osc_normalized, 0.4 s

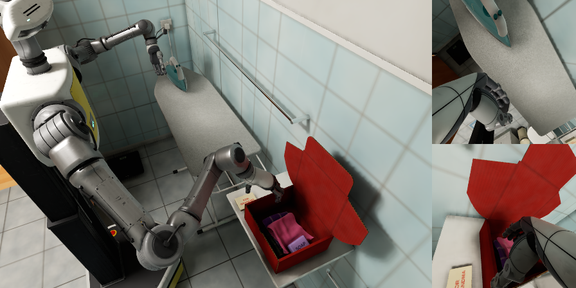R 633 -377 154, 6 7 -100, 80 -60 0, 91, tips 10 -3 134, 25 105 136, 6 105 135, -11 105 131. L 503 483 261, 0 -93 -38, 1 -38 93, 22, tips 15 -31 134, 25 -69 136, 7 -70 135, -11 -70 131. Base. Camera 283 -881 999, 24 67 -70, 92 -39 -6

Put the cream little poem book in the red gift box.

[-0.066, 0.253, -0.043, -0.047, 0.031, 0.382, -0.85, -0.002, -0.019, -0.001, 0.001, 0.019, 0.000, 0.000, 0.009, 0.000, 0.000, 0.010, 0.000, 0.000, 0.000, 0.000, 0.000, 0.000, 0.000, 0.58, 0.000, 0.000, 0.000, 0.000, 0.000, 0.000, 0.000, 0.000, 0.000, 0.000, 0.000, 0.000, 0.000, 0.000, 0.000]
